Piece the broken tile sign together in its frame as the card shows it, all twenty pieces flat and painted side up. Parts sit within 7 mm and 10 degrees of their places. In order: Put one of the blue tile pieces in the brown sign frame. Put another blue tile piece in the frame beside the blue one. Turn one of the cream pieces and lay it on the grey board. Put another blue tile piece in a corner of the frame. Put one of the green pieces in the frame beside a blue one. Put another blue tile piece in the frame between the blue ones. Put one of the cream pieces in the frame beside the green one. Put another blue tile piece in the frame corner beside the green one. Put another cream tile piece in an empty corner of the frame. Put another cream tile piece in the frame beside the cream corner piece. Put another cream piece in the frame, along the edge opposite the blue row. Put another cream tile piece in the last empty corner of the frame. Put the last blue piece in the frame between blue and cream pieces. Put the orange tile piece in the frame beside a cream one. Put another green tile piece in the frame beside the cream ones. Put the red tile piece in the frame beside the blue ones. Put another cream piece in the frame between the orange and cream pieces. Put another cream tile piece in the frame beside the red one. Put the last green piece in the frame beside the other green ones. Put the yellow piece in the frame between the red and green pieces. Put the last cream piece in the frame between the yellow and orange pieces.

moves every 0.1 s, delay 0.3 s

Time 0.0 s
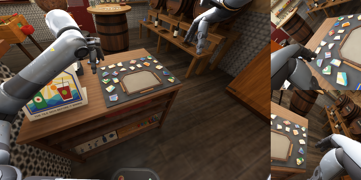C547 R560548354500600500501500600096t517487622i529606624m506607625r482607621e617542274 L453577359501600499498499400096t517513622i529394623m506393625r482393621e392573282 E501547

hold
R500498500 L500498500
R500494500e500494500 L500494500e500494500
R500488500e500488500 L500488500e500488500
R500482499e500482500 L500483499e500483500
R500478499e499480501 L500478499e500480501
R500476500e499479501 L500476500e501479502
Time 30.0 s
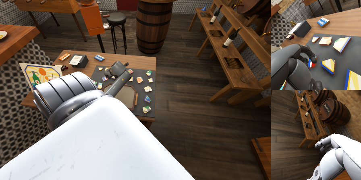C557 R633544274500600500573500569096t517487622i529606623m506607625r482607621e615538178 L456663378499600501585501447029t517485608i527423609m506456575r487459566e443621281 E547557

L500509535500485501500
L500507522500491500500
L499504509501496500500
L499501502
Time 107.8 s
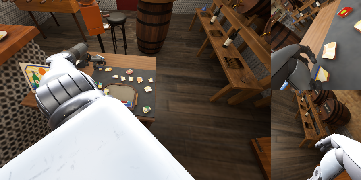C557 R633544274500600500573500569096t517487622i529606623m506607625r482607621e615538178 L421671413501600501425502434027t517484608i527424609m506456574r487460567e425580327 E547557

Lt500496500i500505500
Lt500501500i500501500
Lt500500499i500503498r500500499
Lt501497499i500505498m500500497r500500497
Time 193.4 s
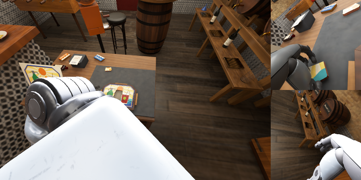C557 R633544274500600500573500569096t517487622i529606623m506607625r482607621e615538178 L413673346499600502557502418028t517484608i527423609m506457575r487460567e430606238 E547557

Lt501499500i500502499m500500499r500500499
Lt501496499i500504498m500500497r500500497
Lt501495499i500506498
Lm500500497r500500497
Lt501494499i500507498m500500497r500500497
L500499500m500500497r500500497
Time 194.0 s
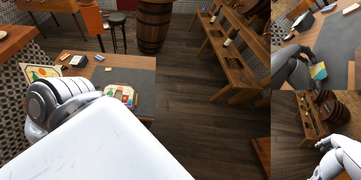C557 R633544274500600500573500569096t517487622i529606623m506607625r482607621e615538178 L413673346499600502557502418023t517481608i526426609m506456573r487460565e430606238 E547557

L500494500m500500497r500500497
L502487499500501500500m500500497r500500497
L511482497500504500500
L524481493500507500500m500500497r500499497
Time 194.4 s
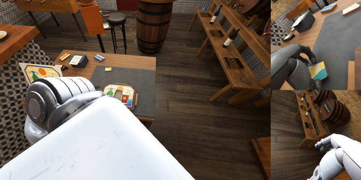C557 R633544274500600500573500569096t517487622i529606623m506607625r482607621e615538178 L413672346499600502557502418023t517481608i526426609m506456570r487460561e430606238 E547557

L538484489500510500500
L549490487500513500500e497488486
L554496487500515500500m500499498r500499499e490485490
L554500486499516500500e486486495
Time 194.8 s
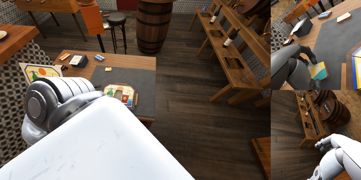C557 R633544274500600500573500569096t517487622i529606623m506607625r482607621e615538178 L420665345499600502551502414023t517481608i526426609m506456566r487459558e430604235 E547557

L554501486499516499500e479485502
L553501486499515499500e471484511
L550503487499514499500e470487518
L544504488499513499500e481494516
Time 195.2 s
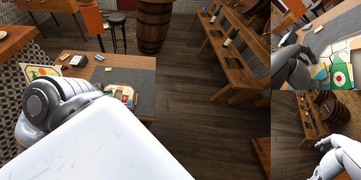C557 R633544274500600500573500569096t517487622i529606623m506607625r482607621e615538178 L442663339499600502530502405024t517481608i526426609m506455564r487458557e428599230 E547557

L532505491500510499500e493500510
L521505495500506500500
L510504498500503500500
hold
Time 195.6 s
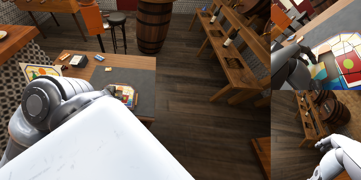C557 R633544274500600500573500569096t517487622i529606623m506607625r482607621e615538178 L463664334500600502511502401024t517481608i526426609m506455564r487458557e418594235 E547557

hold
hold
hold
L500499503
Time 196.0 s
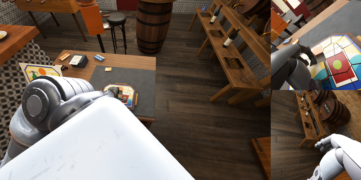C557 R633544274500600500573500569096t517487622i529606623m506607625r482607621e615538178 L466665334500600502507502400024t517481608i526426609m506455564r487458557e418595237 E547557

L499498506
L499500505
L500503502
L500505500
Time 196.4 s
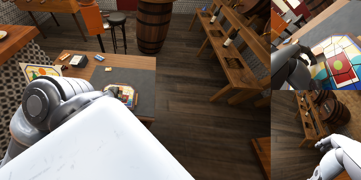C557 R633544274500600500573500569096t517487622i529606623m506607625r482607621e615538178 L466665334500600502507502400024t517481608i526426609m506455564r487458557e418596237 E547557

L500506499
L500505499
L500504499
L499503499
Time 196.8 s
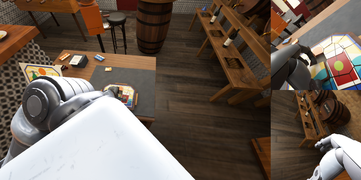C557 R633544274500600500573500569096t517487622i529606623m506607625r482607621e615538178 L466666335500600502507502400024t517481608i526426609m506455564r487458557e418596238 E547557

L499502500t500495499i499505499r500499500
L500501500t500498500i500502500r500499500
Lt500501500i500499500r500501500
Lt500502500i500498500r500501500
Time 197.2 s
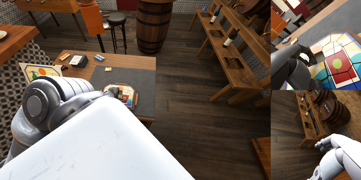C557 R633544274500600500573500569096t517487622i529606623m506607625r482607621e615538178 L466668335500600502507502400024t517481608i526426609m506455564r487458557e418597238 E547557

Lt500503500i500497500
hold
L500499500
L500495500t501501500
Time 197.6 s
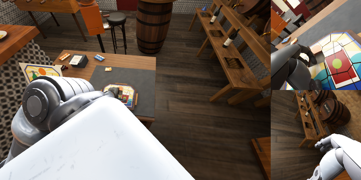C557 R633544274500600500573500569096t517487622i529606623m506607625r482607621e615538178 L466668335500600502507502400025t517482608i527425609m506455564r487458557e419597238 E547557

L499491501t501499500i500501500m500501511r500502510
L496489511t501497499i500503499m500501510
L492488523500499500500t500498500i500502500m500500509
L487492537500497500500t500498499i500502499
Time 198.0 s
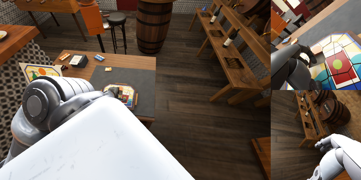C557 R633544274500600500573500569096t517487622i529606623m506607625r482607621e615538178 L466667335500600502507502400028t517484608i527424609m506455564r487458557e418597238 E547557

L482497548500496500500i500500501e493512539
L481499553500496500500i500499500
L480498554500496500500i500499500
L480498553501496500500t500501501
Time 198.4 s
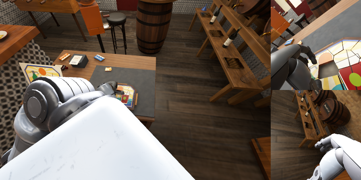C557 R633544274500600500573500569096t517487622i529606623m506607625r482607621e615538179 L462663347500600502510502401024t517482607i526426609m506456574r487460566e416599245 E547557

L481498552501496500500
L481498552501496500500e501504543
L480498553501496501500
L480499553501496501500
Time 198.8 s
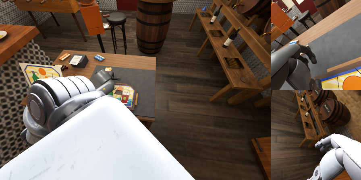C557 R633544274500600500573500569096t517487622i529606623m506607625r482607621e615538178 L453663369500600502516502401024t517481607i527425609m506456575r487460566e415604263 E547557

L480499552501496500500
L481503548500496500500
L484507542501497500500
L488509531501498501500
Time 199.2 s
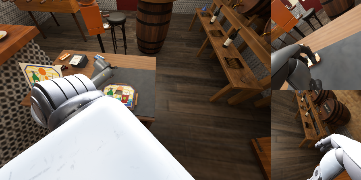C557 R633544274500600500573500569096t517487622i529606623m506607625r482607621e615538178 L444663392500600502521502402025t517482608i527425609m506456575r487460566e416605282 E547557

L492507519501499501500
L497504508
L499501502
hold
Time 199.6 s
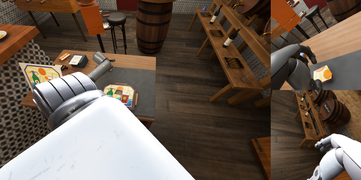C557 R633544274500600500573500569096t517487622i529606623m506607625r482607621e615538178 L438666408500600501525501403025t517482608i527425609m506456575r487460566e421605297 E547557

hold
L500510498
L500518496e502502498
L500517497
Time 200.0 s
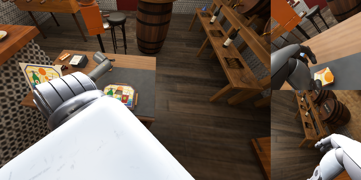C557 R633544274500600500573500569096t517487622i529606623m506607625r482607621e615538178 L438667410500600502525502403025t517482608i527425609m506456575r487460566e423605299 E547557

L499510499t500497500i500503500
L500505500t500495500i500505500
hold
L500500499i500505500
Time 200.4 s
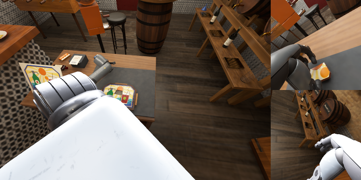C557 R633544274500600500573500569096t517487622i529606623m506607625r482607621e615538178 L438673408500600502525502403025t517482608i527425609m506456575r487460566e423606298 E547557

Lt500502500i500501500
Lt500500499i500503499m500500499r500500499
Lt501497499i500505498m500500497r500500497
Lt501495499i500505498
Lm500500497r500500497
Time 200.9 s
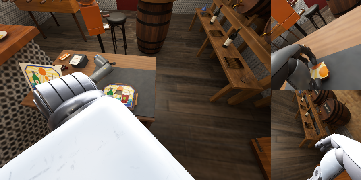C557 R633544274500600500573500569096t517487622i529606623m506607625r482607621e615538178 L438673408500600502525502403020t517479608i526430609m506456575r487460566e424606298 E547557

Lt500493498i499507498m500500497r500500497
L500499500m500500497r500500497
L500493500m500500497r500500497
L501486498
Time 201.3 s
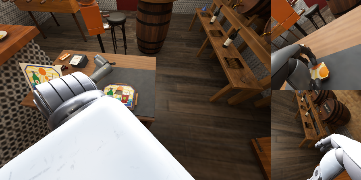C557 R633544274500600500573500569096t517487622i529606623m506607625r482607621e615538178 L438673408500600502525502403020t517479608i526430609m506456571r487460563e424606298 E547557

L506482489500502500500m500500497r500499497
L512481476500503500500
L518485462500505500500
L523490452499507500500m500500497r500499499
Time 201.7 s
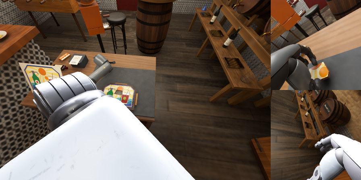C557 R633544274500600500573500569096t517487622i529606623m506607625r482607621e615538178 L438670407500600502525502403019t517479608i526430610m506456568r487460560e423605297 E547557

L525497446499507500500
L525500446499507500500e489497459
L525502446499507500500t501494498m500499499r500499499e491494461
L525502446499508500500e494494461
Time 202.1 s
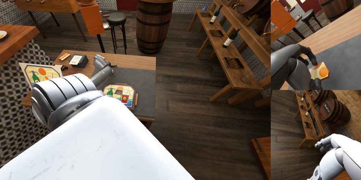C557 R633544274500600500573500569096t517487622i529606623m506607625r482607621e615538178 L446664391499600502517502402019t517479608i526430610m506456565r487459558e417605285 E547557

L525502446499508499500e497493460
L525502447499507499500e498492462
L523502451500506500500e500492465
L520504457500506500500
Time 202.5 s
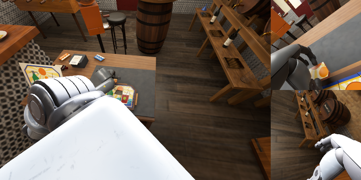C557 R633544274500600500573500569096t517487622i529606623m506607625r482607621e615538178 L457664368499600502507502400020t517479608i526430610m506455563r486458557e414603268 E547557

L515506468499505499500
L509506480
L504504490499501500500
hold
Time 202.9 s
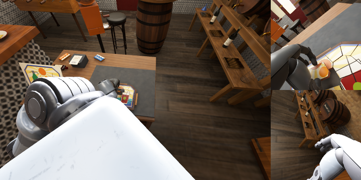C557 R633544274500600500573500569096t517487622i529606623m506607625r482607621e615538179 L466664348500600503498503400020t517479608i526430610m506455563r486458557e414600252 E547557

hold
hold
L500500503500501500500
L500500504
L500502503500501500500
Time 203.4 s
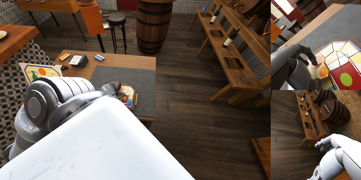C557 R633544274500600500573500569096t517487622i529606623m506607625r482607621e615538178 L468665344500600502496502400020t517479608i526430610m506455563r486458557e415599248 E547557

L499505501
L499506500
L500505500
L500503500
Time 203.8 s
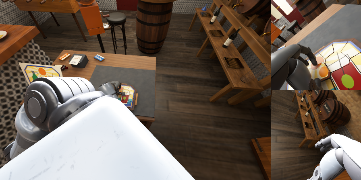C557 R633544274500600500573500569096t517487622i529606623m506607625r482607621e615538178 L468666346500600502495502400020t517479608i526430610m506455563r486458557e414599249 E547557

L500502500t501495499i500506498
Lt500498499i500502499
Lt500501500i500499500
Lt500502500i500498500
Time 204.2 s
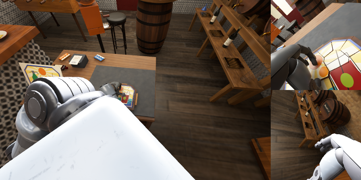C557 R633544274500600500573500569096t517487622i529606623m506607625r482607621e615538178 L468668346500600502495502400020t517479608i526430610m506455563r486458557e415600250 E547557

Lt500503500i500497500
Lt500501500m500501504r500501503
L500499500m500500506r500501505
L500496500m500500506r500500506
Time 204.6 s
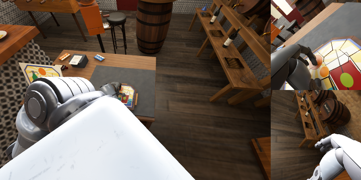C557 R633544274500600500573500569096t517487622i529606623m506607625r482607621e615538178 L468668346500600502495502400021t517479608i526429610m506455563r486458557e415600250 E547557

L500491500m500500506r500501506
L500485499m500500505r500501505
L500481500500501500500t500502500i500498500m500501505
L497483503500507500500t500508504i501492504r500501502
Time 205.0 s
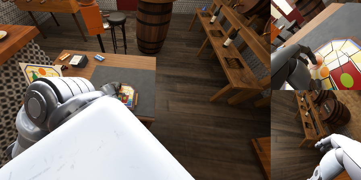C557 R633544274500600500573500569096t517487622i529606623m506607625r482607621e615538178 L468668346500600502495502400023t517481608i526427610m506455568r487458561e415600249 E547557

L494484508500513500500t500513511i501487511e474476517
L489481512500521500500t500515514i501485514r500500501
L487476516500527500500t500517511i502483510
L487474517499530500500t500518505i501487505
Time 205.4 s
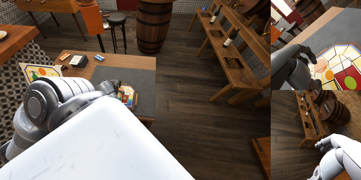C557 R633544274500600500573500569096t517487622i529606623m506607625r482607621e615538179 L467661346500600502491502400026t517483609i527424610m506456574r487460566e411596251 E547557

L488474517499529500500t500515500i501487500e475439539
L488475516500527500500i501492499e489464520
L488477515500525499500e497485511
L488478514500525500500e498491510
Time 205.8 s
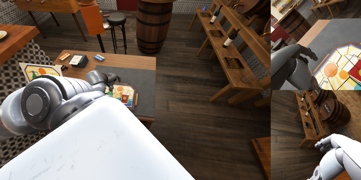C557 R633544274500600500573500569096t517487622i529606623m506607625r482607621e615538178 L461651353500600502456502410057t517503623i528403625m506456575r487460567e396574266 E547557

L488478514500524500500t500501500e500496514
L490480513499522500500e502506513
L493485509499516500500e503510509
L496491505499509500500e502508505
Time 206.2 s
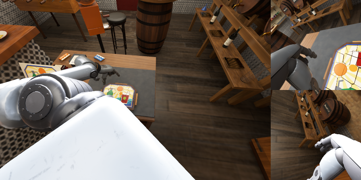C557 R633544274500600500573500569096t517487622i529606623m506607625r482607621e615538178 L455641360501600502425502434070t517512622i529395624m506456575r487460567e392564273 E547557

L498497501500504500500
hold
hold
hold
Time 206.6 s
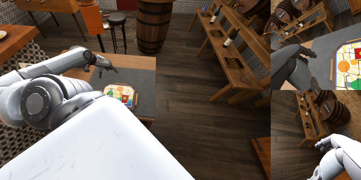C557 R633544274500600500573500569096t517487622i529606623m506607625r482607621e615538178 L452634364502600501411502454071t517513622i529395624m506456575r487460567e394566276 E547557

hold
hold
hold
hold
